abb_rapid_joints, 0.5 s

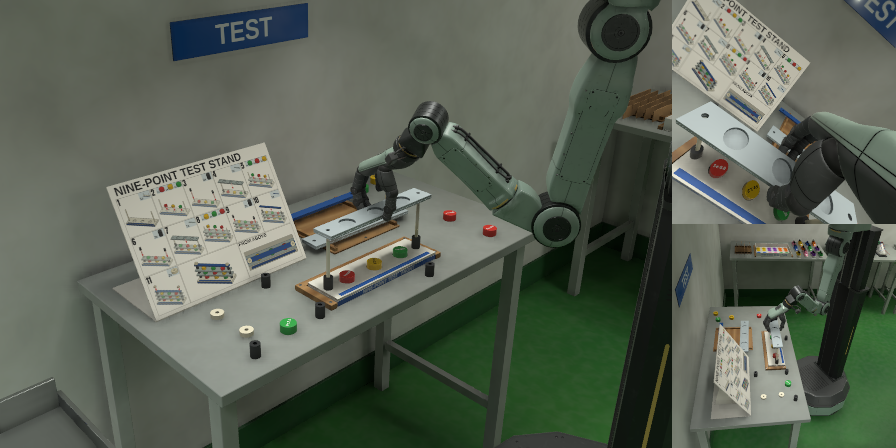R joints -15 3 130 -23 -101 29, 526 55 168, 0 0 -100, 91 -41 0, 50, tips 19 22 148, 30 91 150, 8 91 150, -13 52 67. Torso joints 705. Base. Camera 25 1521 863, 34 -84 -43, -93 -38 0
MoveAbsJ [-15.0,3.0,129.5,-22.7,-101.3,28.6], vmax, fine, tool0;
g_MoveTo 49.8;
Set_thumb [19.0,22.5,148.4];
Set_index [30.3,91.3,149.8];
Set_middle [7.8,91.4,149.6];
Set_ring [-13.3,52.0,67.0];
Set_torso [705.0];
Set_base [0.0,0.0,0.0];

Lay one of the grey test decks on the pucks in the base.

MoveAbsJ [-15.0,2.0,128.7,-22.6,-99.5,29.4], vmax, fine, tool0;
g_MoveTo 35.3;
Set_thumb [21.2,53.6,140.4];
Set_index [29.6,74.3,146.9];
Set_middle [7.3,75.4,145.3];
Set_ring [-13.3,52.1,66.9];
